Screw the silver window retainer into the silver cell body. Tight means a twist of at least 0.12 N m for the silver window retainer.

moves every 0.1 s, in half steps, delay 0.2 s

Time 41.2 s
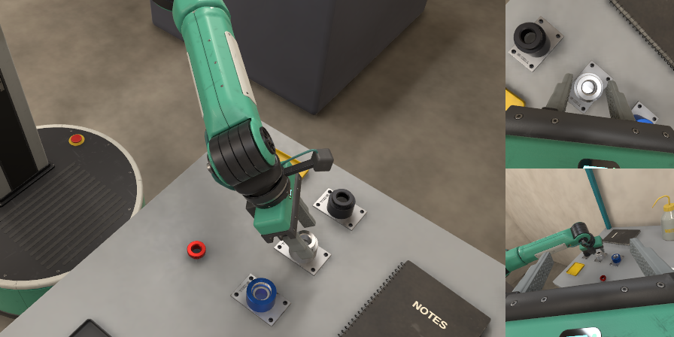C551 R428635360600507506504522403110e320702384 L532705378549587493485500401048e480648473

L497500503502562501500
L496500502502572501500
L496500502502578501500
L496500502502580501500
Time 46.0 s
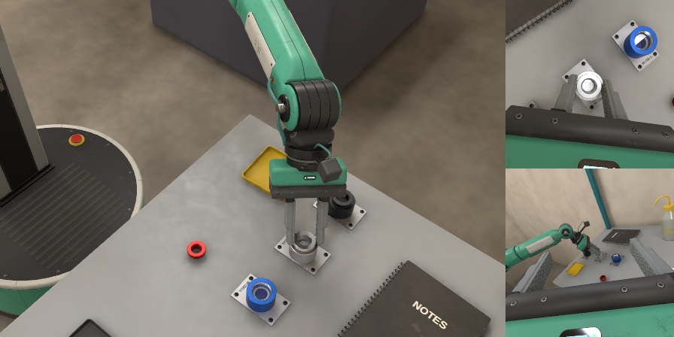C551 R428635360600507506504522403110e320702384 L531704377499587450400500501035e497653493

L497498503500522500500
hold
hold
hold
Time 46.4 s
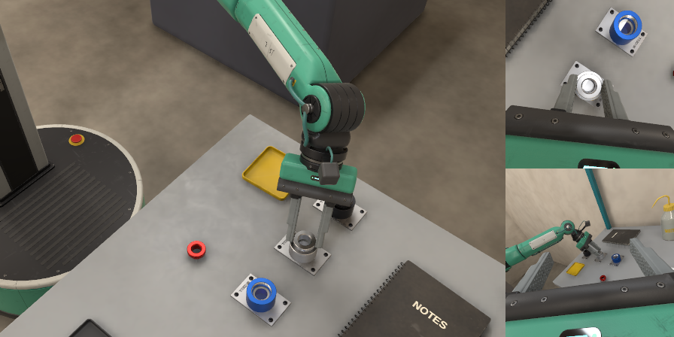C551 R428635360600507506504522403110e320702384 L530704377487587452403500526035e492651486

L499500504500486500513
L499500504500468500500
L499500504498450499500
L502496504498438499500e517512529
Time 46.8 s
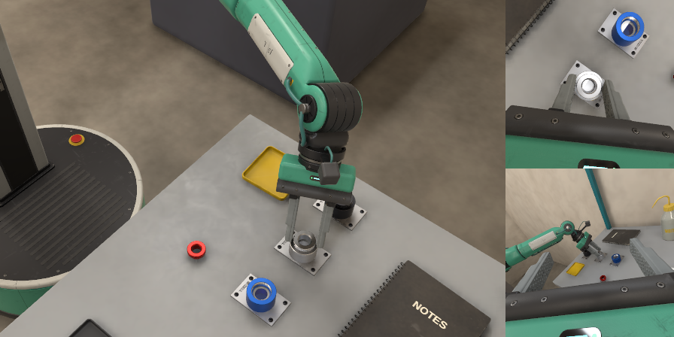C551 R428635360600507506504522403110e320702384 L530704377491587451402500518048e493651487

L502496504500428500500
L500498503500422500500
L502498504498422499500
L503498505498420499500
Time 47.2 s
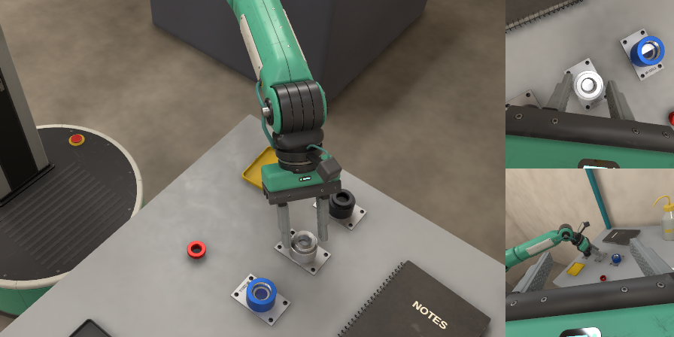C551 R428635360600507506504522403110e320702384 L531704377515587453405500470048e498653493

L503496505498420499500
L502496504498422499500
L500496506498424499500
L500496506500432500500
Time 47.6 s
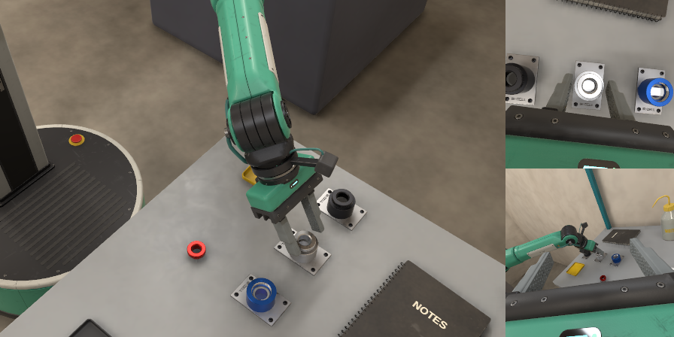C551 R428635360600507506504522403110e320702384 L532705378542586472445500417048e492650485

L500496506500444500500
L498496506500460500500
L499498507500478500500
hold
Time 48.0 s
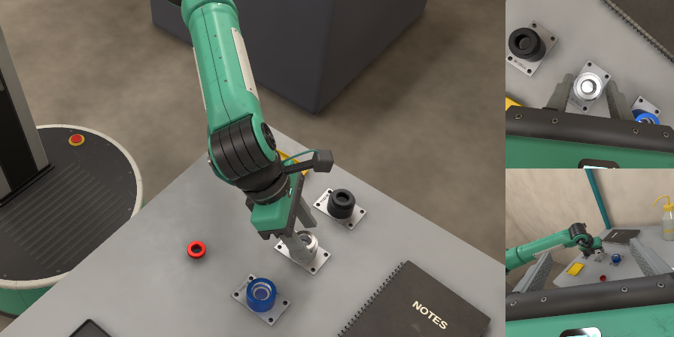C551 R428635360600507506504522403110e320702384 L532704378549587492484500401048e479647472

hold
hold
L497498503500516500481
L496498502500534500500
